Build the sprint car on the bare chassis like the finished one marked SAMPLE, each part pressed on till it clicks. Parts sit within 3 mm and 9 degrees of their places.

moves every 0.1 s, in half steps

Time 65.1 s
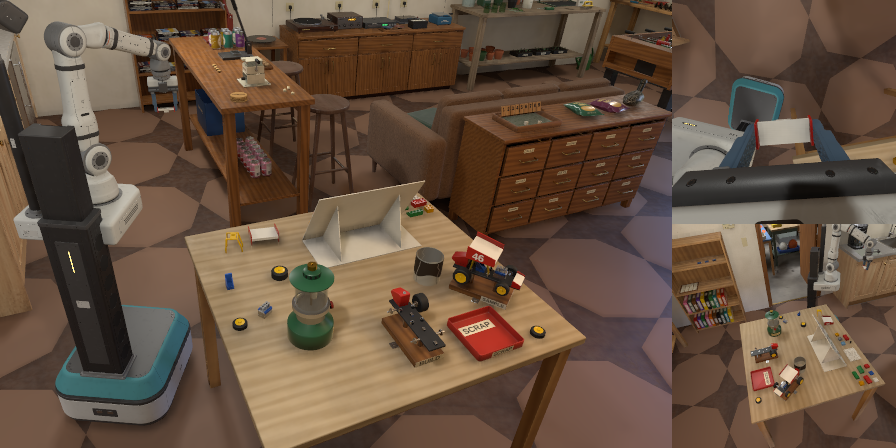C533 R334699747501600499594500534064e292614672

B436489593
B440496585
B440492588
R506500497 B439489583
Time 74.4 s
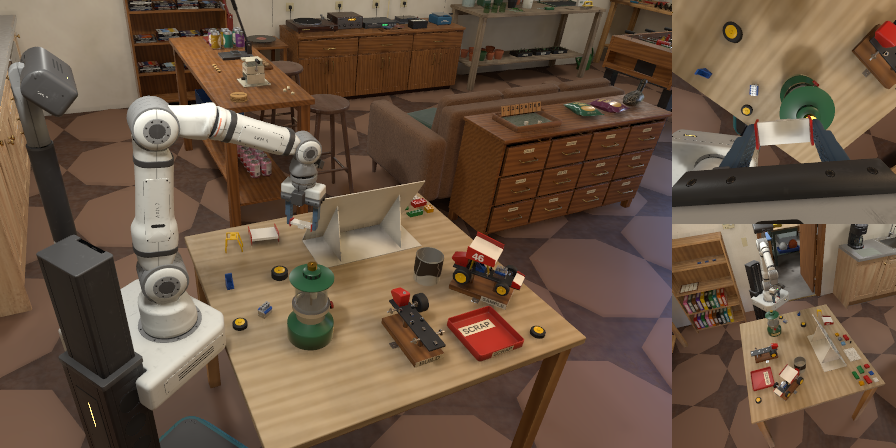C533 R487701551499600500593501464064e406614513

R566528479498540500500
R568530478498540500500
R567530476498540500500
R565528477498542500500
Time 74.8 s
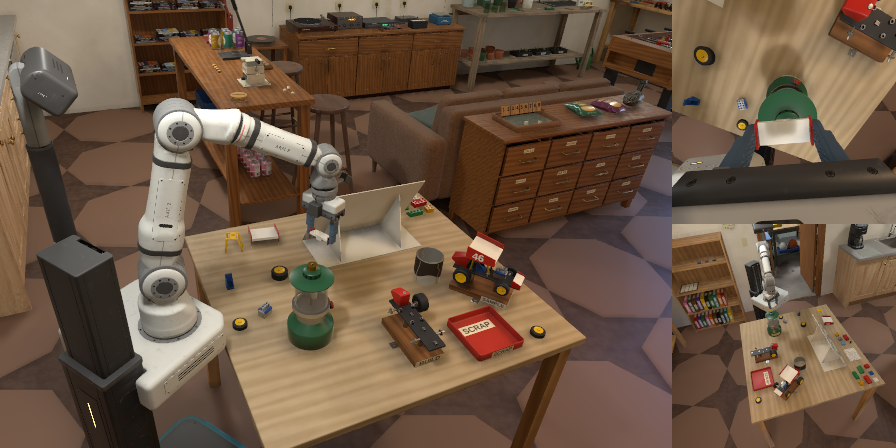C533 R501708546498600499579501439064e418616517

R565528477498542500500
R565530477498542500500
R565530477498540500500
R565530477498540500500
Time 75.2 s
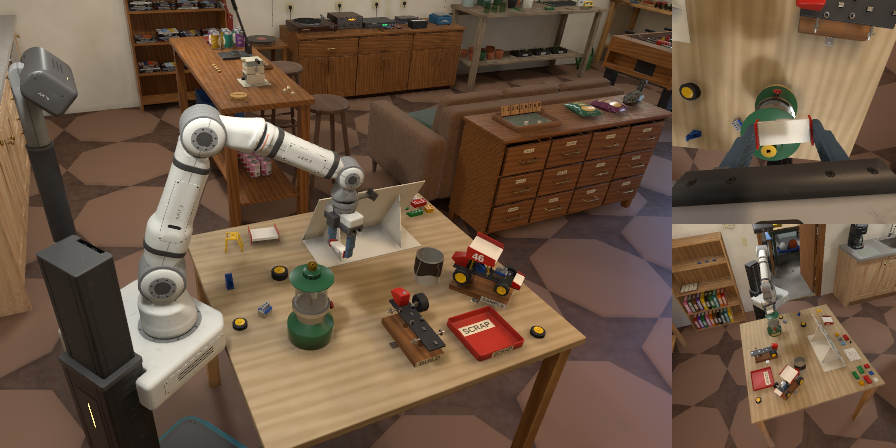C533 R514714541496600498557501418064e431619519

R565530477498540500500
R567532474498542500500
R565532475498542498500
R565532475500542498500
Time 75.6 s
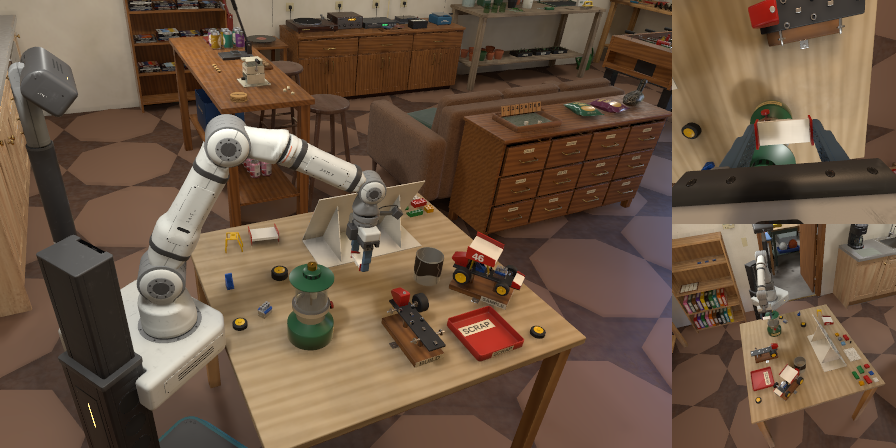C533 R527720536496600498531499405064e444625520

R565532475500540498500
R565532475500540498500
R565534475498542498500
R563532475498542498500
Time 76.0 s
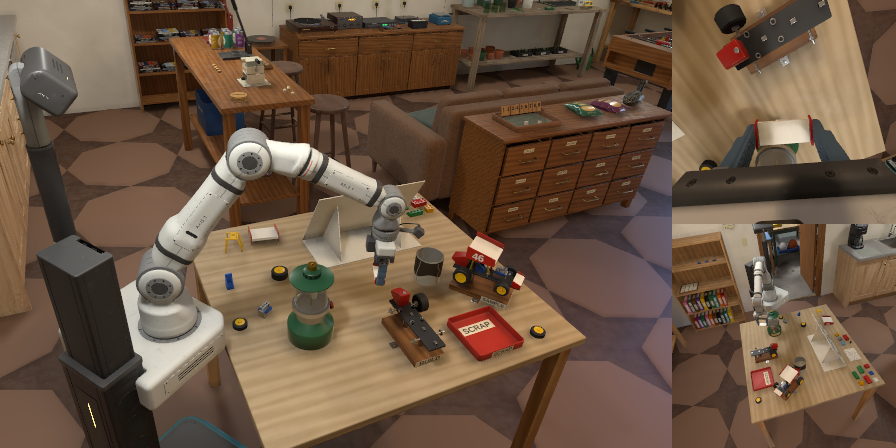C533 R541727531496600499501499400064e456632519

R563534475500540500500
R563534473500540498500
R561534473500542498500
R561534473498542498500
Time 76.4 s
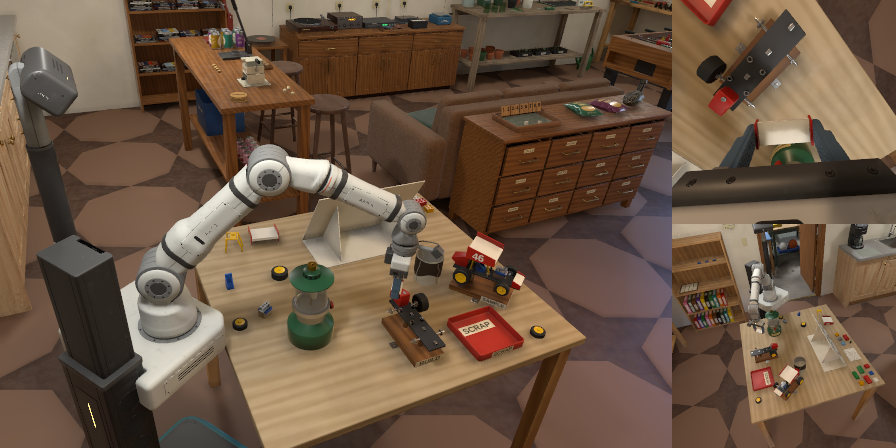C533 R553734525496600499472498404064e468641517

R559536474500540498500
R561536473500540498500
R559534474499542496500
R559534474499542496500
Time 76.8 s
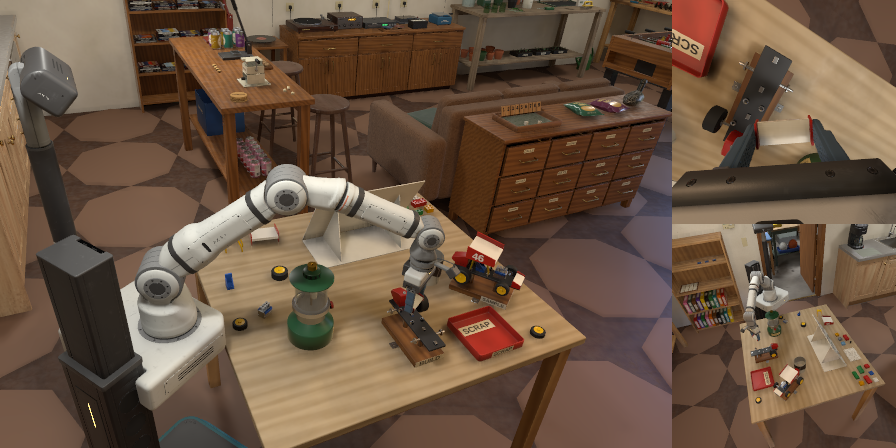C533 R566741520497600500445498416064e478652515

R559536476499540496500
R555536476500540498500
R551536475500542498500
R545536478499542496500
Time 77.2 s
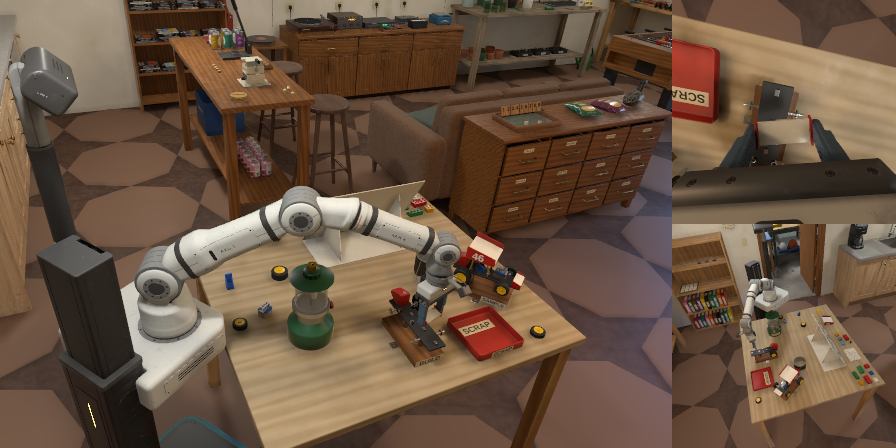C533 R577749515499600500423499436064e487665513

R538536483499540496500
R527536488500536498500
R517534492500530500500
R510532497500518500500
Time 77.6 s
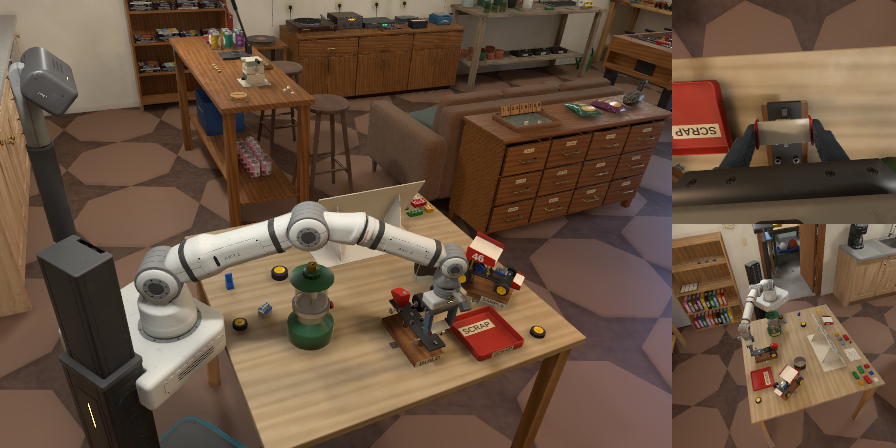C533 R582756512500600500410500456064e491674512

R502530500
R500518500
hold
hold
hold
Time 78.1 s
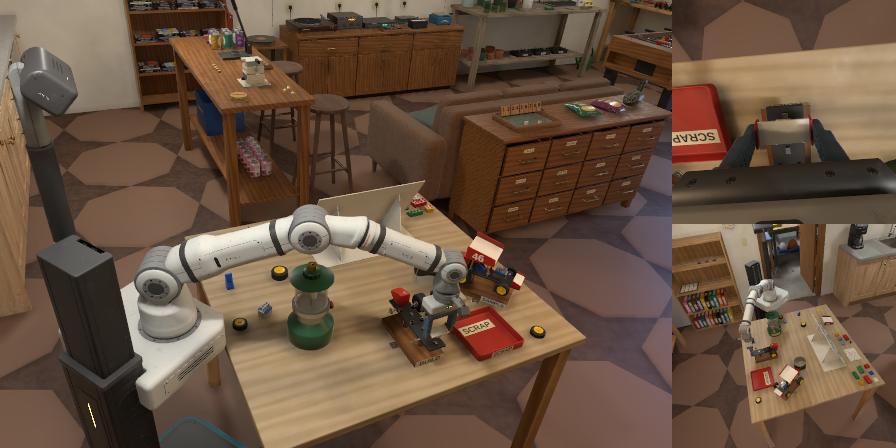C533 R582760512500600500410500457064e492676511

R498514498
R497528496502502502500
R497536496
R500530498
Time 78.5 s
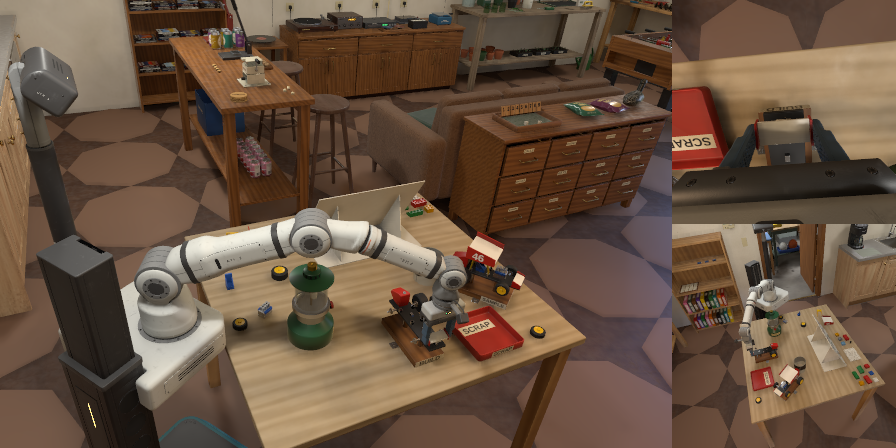C533 R582765512499600501409500458064e493678511

R498524500
R500518500
R500510500
hold
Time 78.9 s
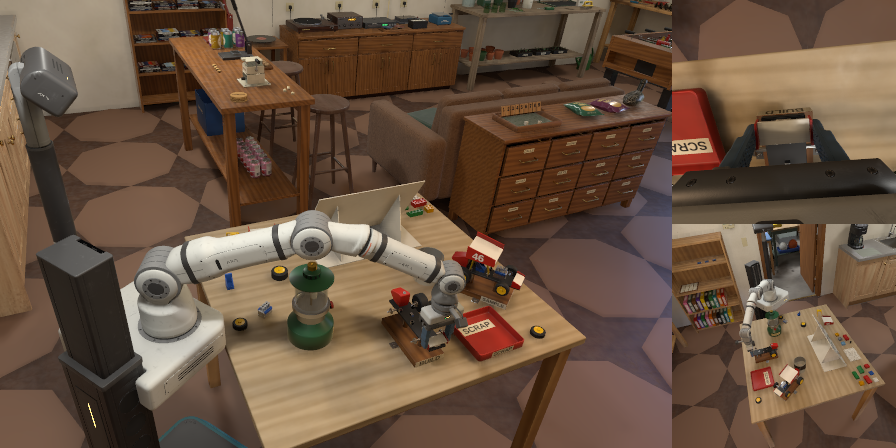C533 R582768512499600501409500458064e494680511

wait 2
R500512500
R500522500
R500530500
R500536500
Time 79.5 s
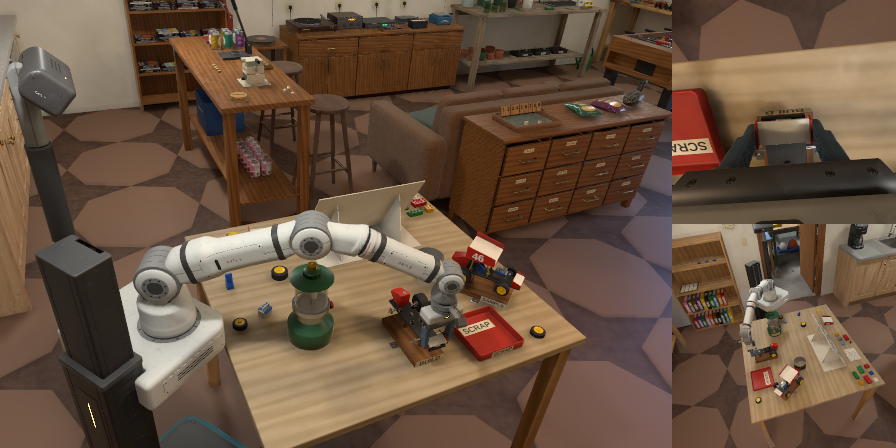C533 R582768512500600500409500458064e494681511

R500538500
R498536500
R498522500
R498510500
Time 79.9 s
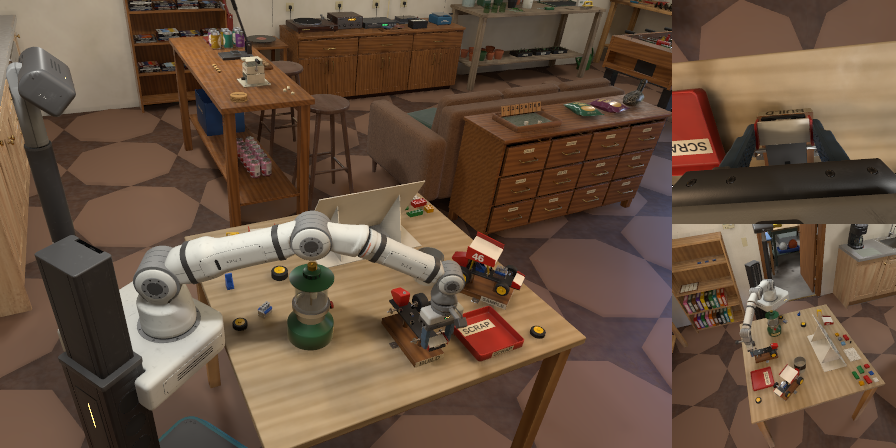C533 R582768512500600500409500458064e494681511

R498502500
R498496500
hold
hold
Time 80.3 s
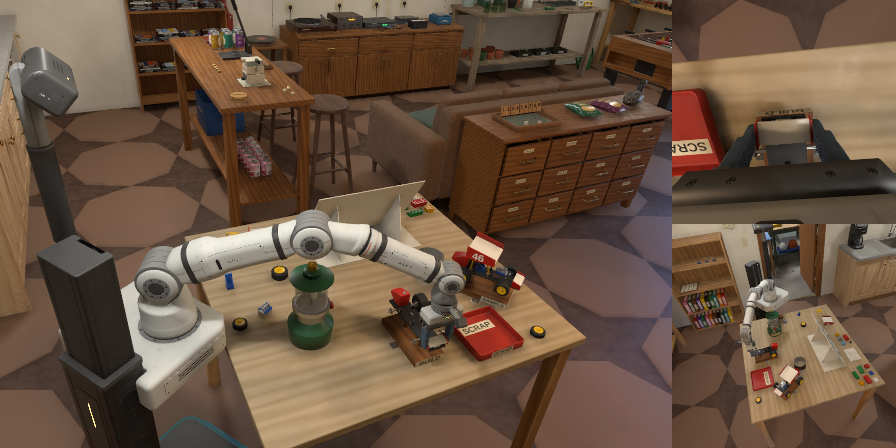C533 R582768512500600500409500458064e494680511

R500498500502500500510
R500500500
R500500500500500500500
hold
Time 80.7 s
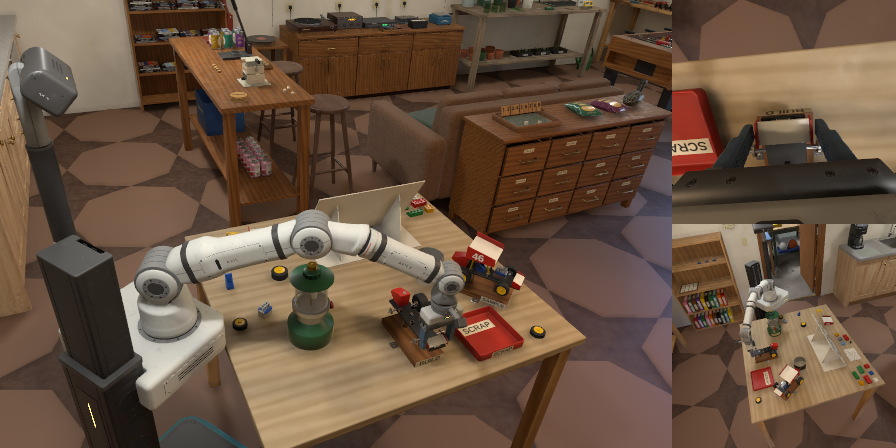C533 R582768512500600500409500458074e494680511

hold
hold
R500500500
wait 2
R500488500
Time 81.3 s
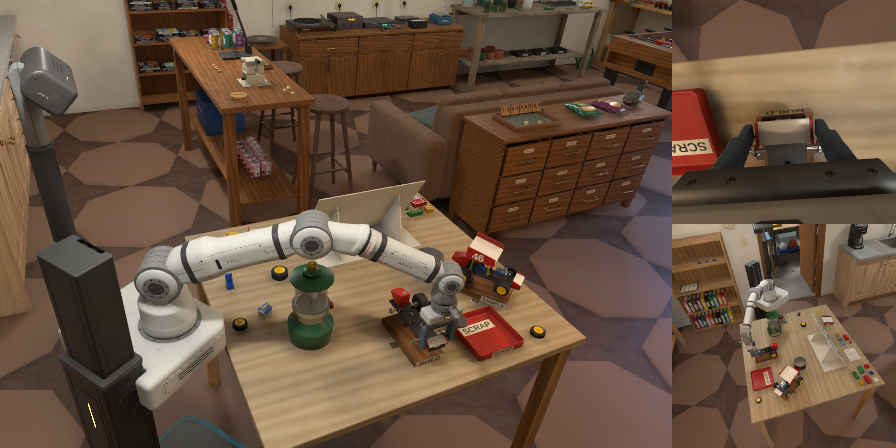C533 R582768512500600500409500458074e494680511

R498474500500498500500
R493460505500490500500
R484458512500480502500
R467458527499470506500
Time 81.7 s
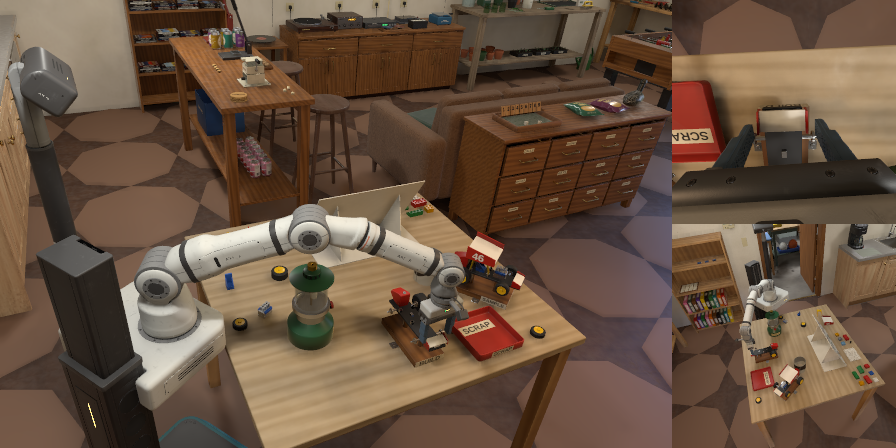C533 R581762513500600500413500452074e492675512

R451462541499464508500
R435466555499460510500
R424470563499460510469
R416478566497460510500
